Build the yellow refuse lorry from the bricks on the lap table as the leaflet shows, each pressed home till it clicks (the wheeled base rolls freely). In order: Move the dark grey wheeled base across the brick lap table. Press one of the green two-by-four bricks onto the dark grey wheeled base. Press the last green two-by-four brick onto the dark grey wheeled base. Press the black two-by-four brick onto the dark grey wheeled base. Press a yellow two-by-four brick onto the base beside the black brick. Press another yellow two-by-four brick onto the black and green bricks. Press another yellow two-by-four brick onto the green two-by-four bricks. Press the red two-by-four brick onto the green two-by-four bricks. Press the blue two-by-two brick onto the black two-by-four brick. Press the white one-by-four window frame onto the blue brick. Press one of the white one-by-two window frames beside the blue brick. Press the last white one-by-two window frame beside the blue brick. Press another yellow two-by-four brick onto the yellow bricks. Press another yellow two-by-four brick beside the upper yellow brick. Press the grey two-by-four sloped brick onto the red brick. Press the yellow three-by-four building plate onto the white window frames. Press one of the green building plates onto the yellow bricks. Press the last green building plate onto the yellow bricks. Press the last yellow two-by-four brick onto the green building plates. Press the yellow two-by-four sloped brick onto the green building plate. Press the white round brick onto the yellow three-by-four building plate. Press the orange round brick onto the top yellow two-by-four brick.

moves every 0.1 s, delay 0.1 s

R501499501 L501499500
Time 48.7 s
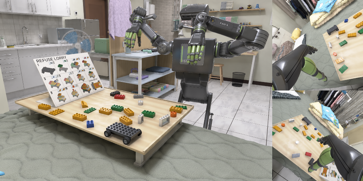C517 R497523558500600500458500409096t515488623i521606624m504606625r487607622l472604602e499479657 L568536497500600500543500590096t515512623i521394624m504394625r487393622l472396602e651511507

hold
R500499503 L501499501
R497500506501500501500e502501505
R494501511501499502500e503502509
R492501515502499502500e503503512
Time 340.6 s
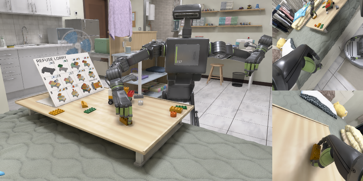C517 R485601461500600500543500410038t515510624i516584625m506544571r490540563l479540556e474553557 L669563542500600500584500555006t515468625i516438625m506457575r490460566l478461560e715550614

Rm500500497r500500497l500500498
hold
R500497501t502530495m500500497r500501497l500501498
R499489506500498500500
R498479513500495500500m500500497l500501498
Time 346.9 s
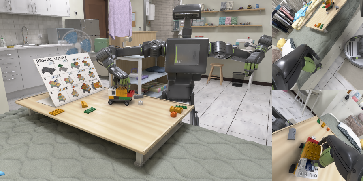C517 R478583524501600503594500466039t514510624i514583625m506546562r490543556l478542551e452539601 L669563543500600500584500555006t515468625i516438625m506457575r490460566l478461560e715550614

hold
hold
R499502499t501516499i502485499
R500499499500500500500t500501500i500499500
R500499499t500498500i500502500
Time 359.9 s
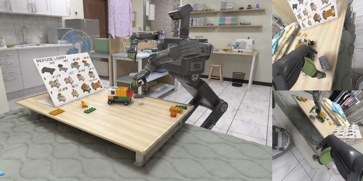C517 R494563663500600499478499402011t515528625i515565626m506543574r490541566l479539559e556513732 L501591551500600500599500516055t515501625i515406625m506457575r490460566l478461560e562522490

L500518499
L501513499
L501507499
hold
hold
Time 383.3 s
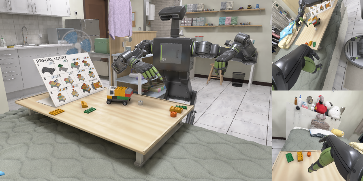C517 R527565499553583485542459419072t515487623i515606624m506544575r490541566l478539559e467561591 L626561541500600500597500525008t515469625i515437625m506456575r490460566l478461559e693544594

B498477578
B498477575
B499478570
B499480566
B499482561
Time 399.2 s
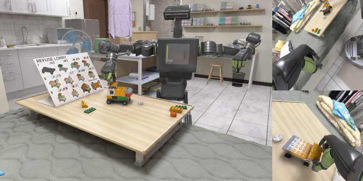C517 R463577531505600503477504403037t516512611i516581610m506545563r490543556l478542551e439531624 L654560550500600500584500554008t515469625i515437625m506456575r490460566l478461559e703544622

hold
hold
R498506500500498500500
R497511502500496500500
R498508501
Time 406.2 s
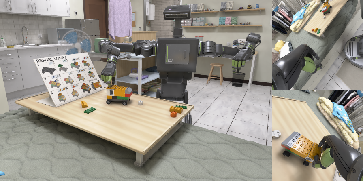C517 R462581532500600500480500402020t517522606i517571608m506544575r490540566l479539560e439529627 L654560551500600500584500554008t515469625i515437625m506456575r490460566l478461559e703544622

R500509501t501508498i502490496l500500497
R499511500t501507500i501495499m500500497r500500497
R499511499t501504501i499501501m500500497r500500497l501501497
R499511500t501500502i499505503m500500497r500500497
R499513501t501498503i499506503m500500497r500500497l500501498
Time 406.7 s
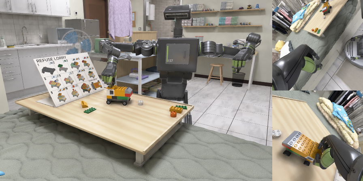C517 R462582533500600499480499402008t516529603i518562604m506544570r490540562l479540555e439529627 L654560551500600500584500554008t515469625i515437625m506456575r490460566l478461559e703544621

R499514500t501496503i499506503m500500497r500501498l500501498
R499514500i499507503l500500499
R499515501t501495504i499507504m500500501r500501501l500500501
R499516501m500500503r500500502l500499502
R499517502i499505504m500500503r500500503l500499503
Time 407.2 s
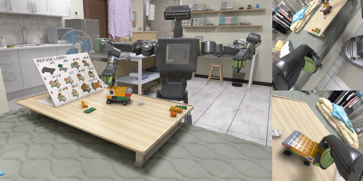C517 R462583532499600499480498402011t516529602i518565604m506543568r490541560l479540554e439529628 L654560551500600500584500554008t515469625i515437625m506456575r490460566l478461559e703544621

R499517502504500499500m500500503
R499517501507500498500r500500502
R499517501509500498500m500500502l501500501
R499517502508500498500t501495504r500500501
R499517503506500499500r500500501l500500501
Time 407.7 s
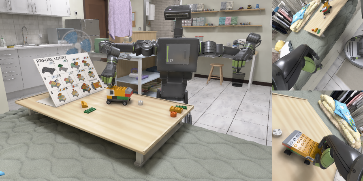C517 R462583532501600505481505402011t516528603i518565603m506543572r490540563l479539557e439531625 L654560551500600500584500554008t515469625i515437625m506456575r490460566l478461559e703544621

R499517503505500499500m500500501l500500501
hold
hold
Rr500500501
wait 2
R500511502503500500500m500500501
R500506502502500500500l500500501
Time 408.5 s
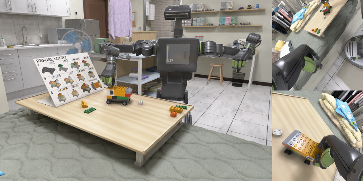C517 R462583532501600506481506402011t516528603i518564603m506543573r491540565l479539558e439531624 L654560551500600500584500554008t515469625i515437625m506456575r490460566l478461559e703544621

R499502501500500499500i498506505m500500501r500500501
R499500500t500497502m500500501
R500497499t500497501i498506503
R500492499i499506503
R499484499t500499500i499505502
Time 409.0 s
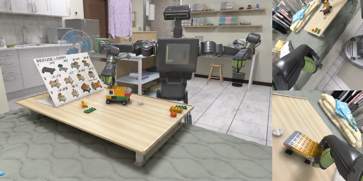C517 R462582533502600506481506402018t517523606i517569607m506543574r491540566l479539559e439531625 L654560551500600500584500554008t515469625i515437625m506456575r490460566l478461559e703544622

R498477497i500501500
R490476486499504501500i500499499
R480479474499508501500t499495500i499505499
R474487467499510500500t498488509i498513510e500515469
R472496464499510500500t499487511e502512469
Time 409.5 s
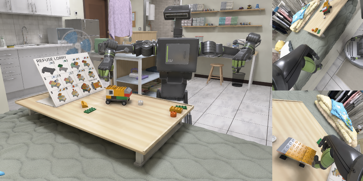C517 R457571527501600505475505403022t516521606i516573608m506543574r491540566l479539559e439534619 L654560551500600500584500554008t515469625i515437625m506456575r490460566l478461559e703544622

R472503464498510501500
R473511465498510501500t498496504
R474519467498510501500
R476525469498509502500t500500501
R479528474498508502500t501500500
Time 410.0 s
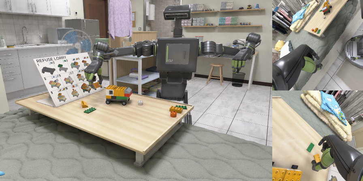C517 R442574508502600502457503410041t514508618i514585618m506543574r491540566l479539559e441542603 L654560550500600500584499554008t515469625i515437625m506456575r490460566l478461559e703544622

R483528479499506501500
R489524486499504501500
R494518492499503501500
R497509497
hold
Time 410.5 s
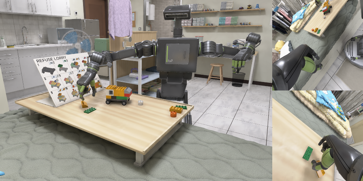C517 R434587498501600501448501415041t515508618i514585618m506543574r491540566l479539559e444548594 L654560550500600500584499554008t515469625i515437625m506456575r490460566l478461559e703544622

hold
hold
hold
hold
R502510498500499500500
R504522497
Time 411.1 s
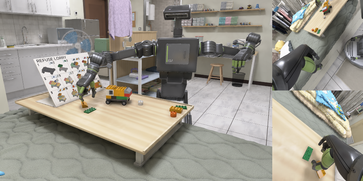C517 R434588498500600500448500415041t515508618i514585618m506543574r491540566l479539559e444548594 L654560550500600500584499554008t515469625i515437625m506456575r490460566l478461559e703544622

R504530497500499500500
R502531497499499501500
R501525498
R501517499
R501509500
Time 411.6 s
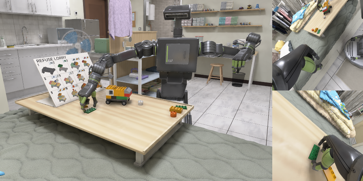C517 R435602496500600500449500414041t515508618i514585618m506543574r491540566l479539559e445553594 L654560550500600500584499554008t515469625i515437625m506456575r490460566l478461559e703544622

R500505501
hold
Rt501499500
hold
Rt502499500
hold
R500503500
R500502500t501502498i501496494
R500501500t501505493i501495493
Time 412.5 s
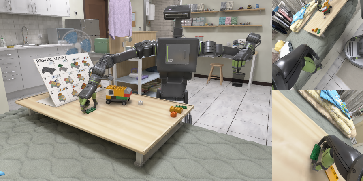C517 R435603496500600500449500414041t515508617i514585618m506543574r491540566l479539559e446553594 L654560551500600500584500554008t515469625i515437625m506456575r490460566l478461559e703544622

Rt501505493i501495493
Rt500503500i500498501
Rt500503504i500495502m500500498r499500499l500500499
Rt500506502i501493498m500500497r499500497l500500498
Rt500507498i501492496m500500497r500500497l500500497
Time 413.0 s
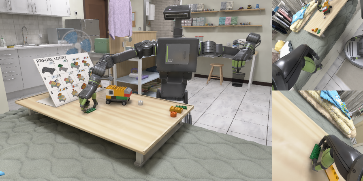C517 R435604496500600499449499414035t515512612i515581613m506543574r490540566l479539559e446553594 L654560550500600500584499554008t515469625i515437625m506456575r490460566l478461559e703544622

Rt500508497m500500497r500500497
Rt500509497i501491497r500501498l501501498
Rt500510498m500501498r500501498
R500499500t500511498i501490497m500501498r500501498l500501499
R500498500
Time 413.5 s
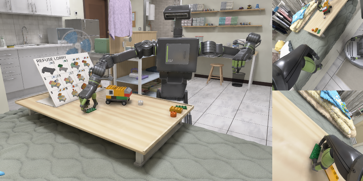C517 R435604496500600500449499414035t516512612i515581611m506544569r490541561l479540555e446554594 L654560550500600500584499554008t515469625i515437625m506456575r490460566l478461559e703544622

R500497500t500512498i501488497m500500498l500500499
R500497500
R500496500t501514498i502487497r500500498l501500499
R500495500t501515497i502486496m500500499
R500494500
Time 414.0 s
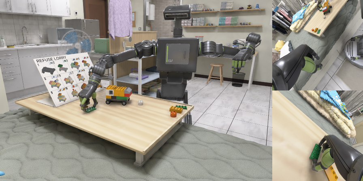C517 R435602496500600500449499414036t516512613i515581611m506544567r490541559l479541554e445553594 L654560550500600500584499554008t515469625i515437625m506456575r490460566l478461559e703544622

R501491500t500517497i502485496m500500499r500501499l500500499
R504483503500499500500
R507473507500498499500t501518496i503483495m500500498r500501499l500501499
R513463513500496499500
R519457518501495500500t501520496i503482495r500501499l500501499e491479515
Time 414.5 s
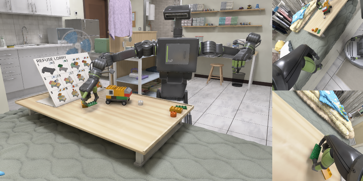C517 R438593498500600499451500413036t516512613i516581611m506544565r490542558l478541553e444551596 L654560550500600500584499554008t515469625i515437625m506456575r490460566l478461559e703544622

R522454521501494500500e492480515
R524456523501493499500
R527464525501493499500t501521495i502481494m500501499r499500499l500500499
R529473528501492499500
R534485533501491499500
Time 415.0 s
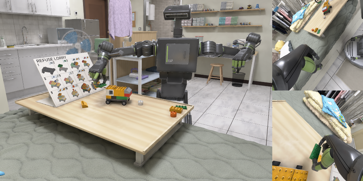C517 R451571511500600500462500407036t516512613i516581611m506545563r490543557l478542551e440541604 L654560550500600500584499554008t515469625i515437625m506456575r490460566l478461559e703544622

R537496535502490499500
R537507534502490499500
R533513530501491499500
R522517520501494499500
R511518510501497499500
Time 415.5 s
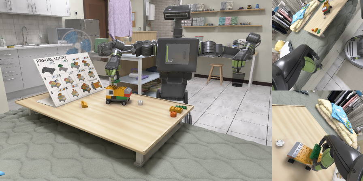C517 R470572529501600501478502402036t516512613i515581611m506545563r490543556l478542551e439535618 L654560551500600500584500554008t515469625i515437625m506456575r490460566l478461559e703544622

R504512503
hold
hold
hold
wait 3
R499503497501498499500
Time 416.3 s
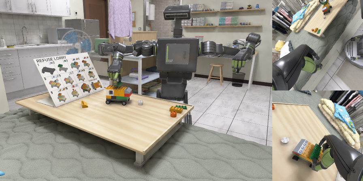C517 R471576530502600502480502402036t516512613i515581611m506545563r490543556l478542551e438534620 L654560550500600500584500554008t515469625i515437625m506456575r490460566l478461559e703544622

R498507496502497498500
R498508497
R498507498501500500500
R499504499501500500500
hold
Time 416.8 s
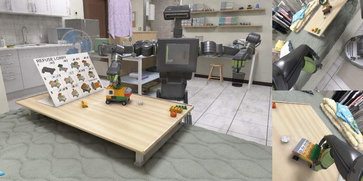C517 R471579529503600504482505402036t516512613i515581611m506545563r490543556l478542551e439535619 L654560550500600500584499554008t515469625i515437625m506456575r490460566l478461559e703544622

hold
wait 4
R499500500
R499501501499500500500
hold
hold
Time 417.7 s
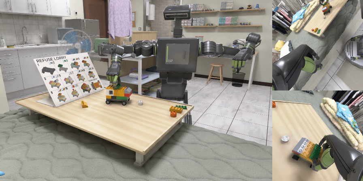C517 R470580530503600504483505402036t516512613i515581611m506545563r490543556l478542551e439535620 L654560550500600500584499554008t515469625i515437625m506456575r490460566l478461559e703544622

R499500499
hold
R499500500
R499500500
R499501499
